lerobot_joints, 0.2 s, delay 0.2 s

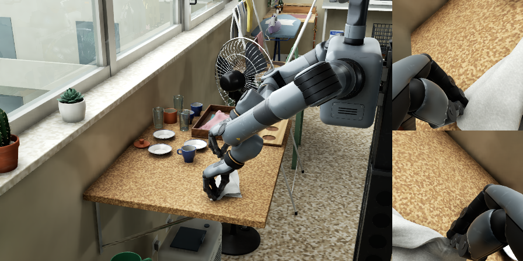R joints 55 20 -79 109 20 -87 87, 458 134 63, 0 2 -100, 98 19 0, 0, tips 15 41 121, 23 47 124, 6 50 125, -13 48 121. L joints 77 104 -111 125 -140 28 -108, 417 325 16, -3 -3 -100, -100 -1 3, 0, tips 15 -44 122, 24 -50 125, 6 -49 124, -13 -47 121. Torso joints 736. Base. Camera 91 1618 794, 27 -88 -39, -96 -29 0
{"right_j1.pos": 55.5, "right_j2.pos": 20.2, "right_j3.pos": -79.0, "right_j4.pos": 109.2, "right_j5.pos": 19.6, "right_j6.pos": -87.4, "right_j7.pos": 87.4, "right_grip.pos": 0, "right_thumb_x.pos": 14.9, "right_thumb_y.pos": 41.4, "right_thumb_z.pos": 120.8, "right_index_x.pos": 23.5, "right_index_y.pos": 46.8, "right_index_z.pos": 123.7, "right_middle_x.pos": 5.6, "right_middle_y.pos": 50.3, "right_middle_z.pos": 125.3, "right_ring_x.pos": -12.6, "right_ring_y.pos": 47.9, "right_ring_z.pos": 120.9, "left_j1.pos": 76.9, "left_j2.pos": 103.7, "left_j3.pos": -111.4, "left_j4.pos": 125.2, "left_j5.pos": -140.2, "left_j6.pos": 28.0, "left_j7.pos": -108.3, "left_grip.pos": 0, "left_thumb_x.pos": 15.3, "left_thumb_y.pos": -43.9, "left_thumb_z.pos": 121.6, "left_index_x.pos": 23.7, "left_index_y.pos": -49.7, "left_index_z.pos": 124.6, "left_middle_x.pos": 5.6, "left_middle_y.pos": -49.0, "left_middle_z.pos": 124.0, "left_ring_x.pos": -12.6, "left_ring_y.pos": -47.3, "left_ring_z.pos": 121.2, "t1.pos": 736.1, "forward.pos": 0.0, "left.pos": 0.0, "turn_left.pos": 0.0}

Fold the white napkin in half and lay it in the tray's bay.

{"right_j1.pos": 55.5, "right_j2.pos": 20.2, "right_j3.pos": -79.0, "right_j4.pos": 109.0, "right_j5.pos": 19.7, "right_j6.pos": -87.3, "right_j7.pos": 87.3, "right_grip.pos": 0, "right_thumb_x.pos": 20.9, "right_thumb_y.pos": 65.4, "right_thumb_z.pos": 108.8, "right_index_x.pos": 22.5, "right_index_y.pos": 29.2, "right_index_z.pos": 114.6, "right_middle_x.pos": 5.6, "right_middle_y.pos": 38.6, "right_middle_z.pos": 119.0, "right_ring_x.pos": -13.1, "right_ring_y.pos": 47.8, "right_ring_z.pos": 120.9, "left_j1.pos": 76.8, "left_j2.pos": 102.2, "left_j3.pos": -111.2, "left_j4.pos": 123.8, "left_j5.pos": -139.6, "left_j6.pos": 28.0, "left_j7.pos": -108.2, "left_grip.pos": 0, "left_thumb_x.pos": 21.2, "left_thumb_y.pos": -70.5, "left_thumb_z.pos": 107.3, "left_index_x.pos": 21.8, "left_index_y.pos": -31.5, "left_index_z.pos": 115.5, "left_middle_x.pos": 5.6, "left_middle_y.pos": -40.5, "left_middle_z.pos": 119.2, "left_ring_x.pos": -12.9, "left_ring_y.pos": -47.2, "left_ring_z.pos": 121.2, "t1.pos": 736.0, "forward.pos": -0.2, "left.pos": 0.0, "turn_left.pos": 0.0}
